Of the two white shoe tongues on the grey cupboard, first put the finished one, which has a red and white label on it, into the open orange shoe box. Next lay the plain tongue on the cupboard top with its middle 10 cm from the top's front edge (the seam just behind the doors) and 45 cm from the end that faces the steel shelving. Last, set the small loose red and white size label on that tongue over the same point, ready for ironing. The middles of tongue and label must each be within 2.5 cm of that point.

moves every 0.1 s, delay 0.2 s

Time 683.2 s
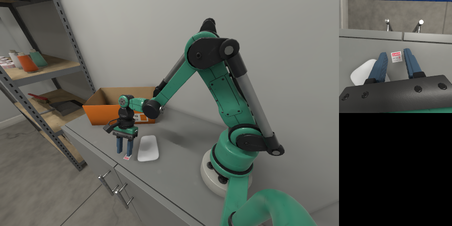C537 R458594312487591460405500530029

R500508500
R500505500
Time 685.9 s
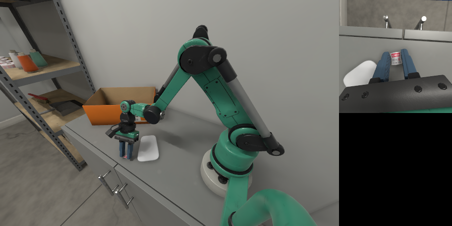C537 R458598312487591460405500530021

R500494500
R500495500500500500496
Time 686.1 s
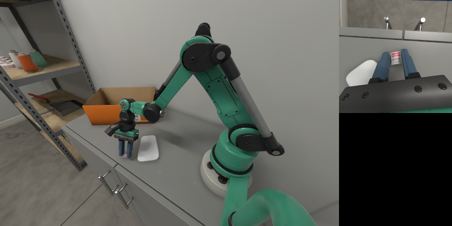C537 R458597312487591460405500530021

hold
R500500500500500500503
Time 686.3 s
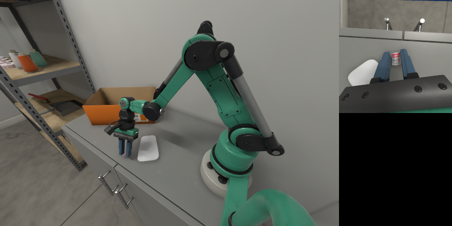C537 R458595312487591460405500530017

hold
R500500500
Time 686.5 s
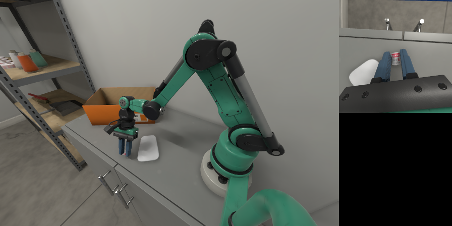C537 R458595312487591460405500530017

hold
hold
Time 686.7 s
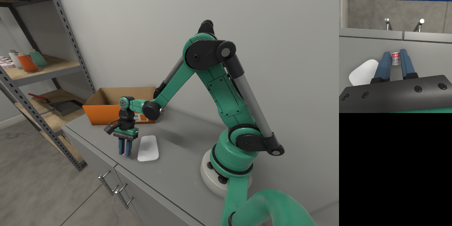C537 R458595312487591460405500530019

hold
R503500501
R506500503
R511500507
